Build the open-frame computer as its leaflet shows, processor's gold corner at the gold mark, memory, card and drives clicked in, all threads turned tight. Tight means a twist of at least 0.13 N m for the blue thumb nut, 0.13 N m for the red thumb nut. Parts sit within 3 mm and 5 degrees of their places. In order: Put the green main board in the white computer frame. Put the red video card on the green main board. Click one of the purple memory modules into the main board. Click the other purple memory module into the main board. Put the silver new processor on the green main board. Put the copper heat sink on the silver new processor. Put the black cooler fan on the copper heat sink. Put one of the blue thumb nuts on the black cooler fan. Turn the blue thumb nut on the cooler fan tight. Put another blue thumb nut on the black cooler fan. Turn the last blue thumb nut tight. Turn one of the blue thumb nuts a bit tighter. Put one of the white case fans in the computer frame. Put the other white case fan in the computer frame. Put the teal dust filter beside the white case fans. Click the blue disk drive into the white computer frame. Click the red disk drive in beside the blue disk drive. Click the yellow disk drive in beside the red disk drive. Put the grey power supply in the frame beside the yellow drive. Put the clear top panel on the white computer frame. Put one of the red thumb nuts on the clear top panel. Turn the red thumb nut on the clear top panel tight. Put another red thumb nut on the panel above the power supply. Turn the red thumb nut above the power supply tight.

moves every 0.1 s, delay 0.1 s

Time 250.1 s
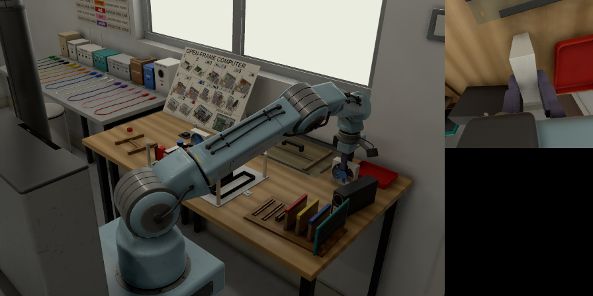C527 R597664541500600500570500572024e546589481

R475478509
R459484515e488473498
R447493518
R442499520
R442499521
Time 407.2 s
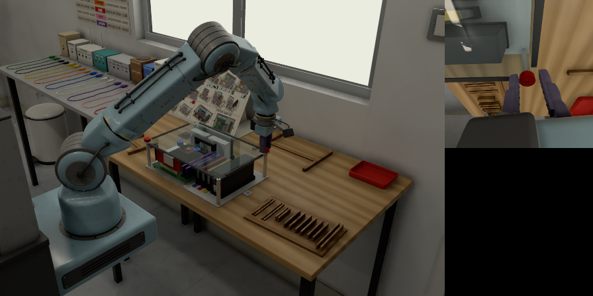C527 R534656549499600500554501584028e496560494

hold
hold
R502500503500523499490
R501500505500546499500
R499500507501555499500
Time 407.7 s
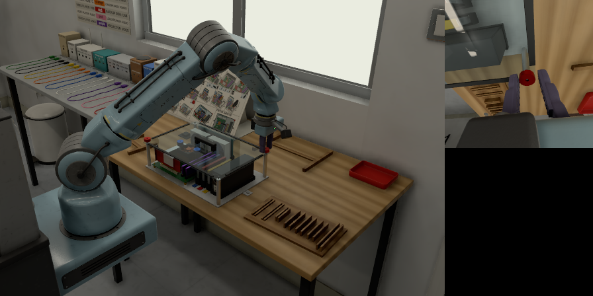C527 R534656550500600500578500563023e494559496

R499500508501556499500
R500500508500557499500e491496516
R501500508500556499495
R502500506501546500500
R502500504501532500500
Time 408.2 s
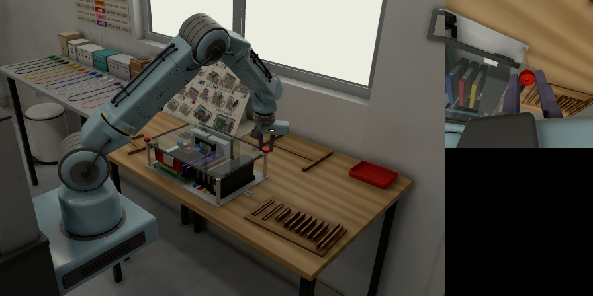C527 R534656553500600501596500473022e489557504

R499500498499486500500
hold
R500500499500490500500
R500500500
hold
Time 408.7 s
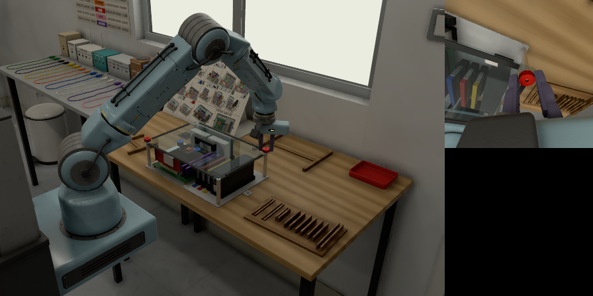C527 R534656552500600500599500485022e490557503

R500501500500501500490
R500501499501504500500
R500502499501507500500
R500502499500508500500
R500502499500507500500
R499502499500506500500
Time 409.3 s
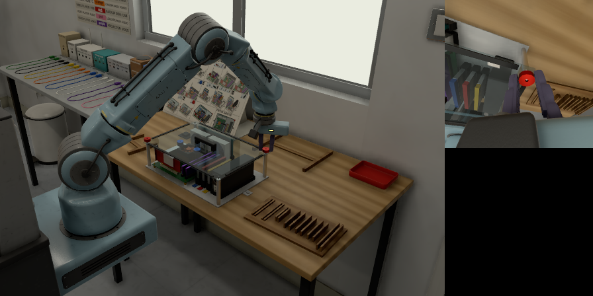C527 R534656552501600501598499478021e489556503

hold
R499502499499503501500
hold
hold
R500500500500500500500
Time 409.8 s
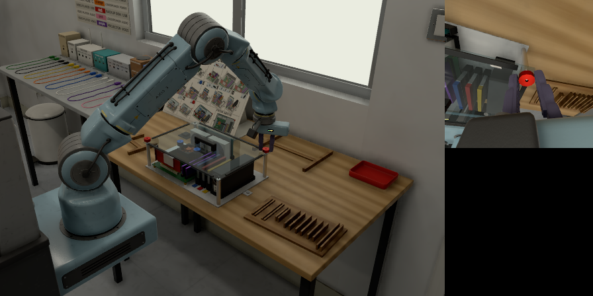C527 R534656552501600501597500475021e489556504

hold
hold
hold
R500500500500500500510
R500500500500500500506
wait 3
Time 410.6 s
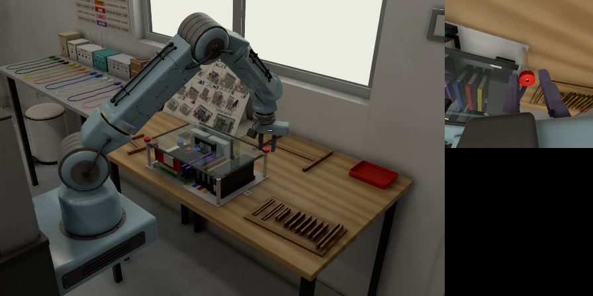C527 R534656553500600501597500475028e489556504

R500500500500501500500
R499499499
R498491499500501500500
R498480499
R496465497
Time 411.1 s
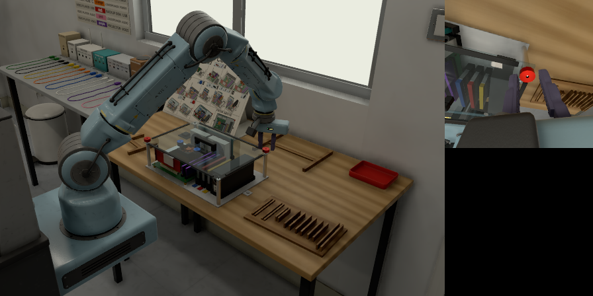C527 R533652552500600501596500473028e487554503

R491452494500500500523
R480447487
R470452480500499500500
R469466479
R474479482500499500500
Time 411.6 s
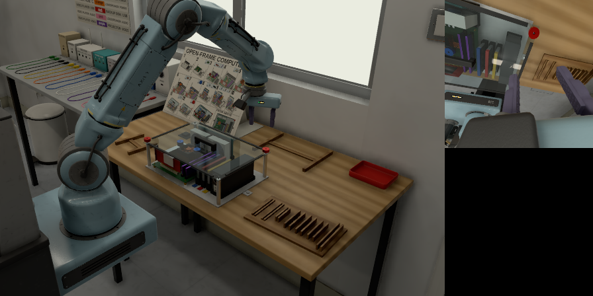C527 R522628544501600501596499474051e470538493

R484493489
R492501494
hold
hold
hold
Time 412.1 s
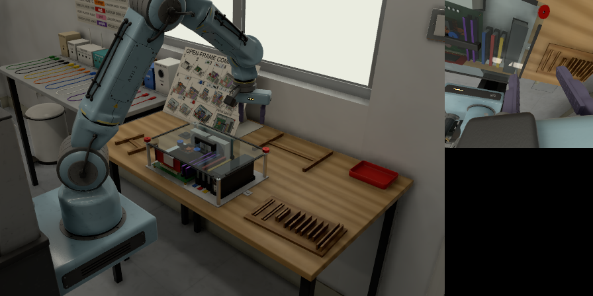C527 R517626541501600501597499474051e466535491

hold
hold
hold
hold
hold
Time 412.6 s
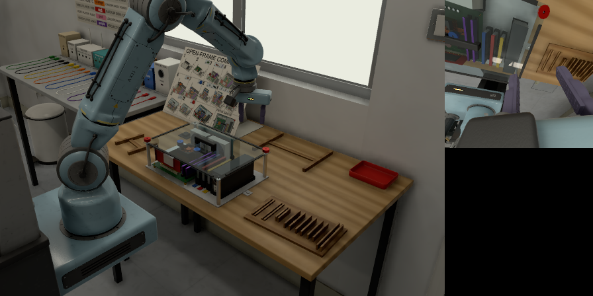C527 R517626541501600501597499474051e466535491

hold
hold
hold
hold
hold
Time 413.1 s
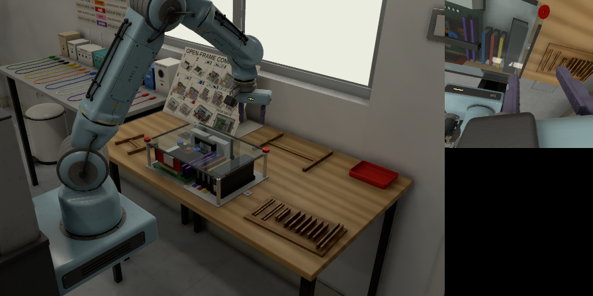C527 R517626541501600501597499474051e466535491

done
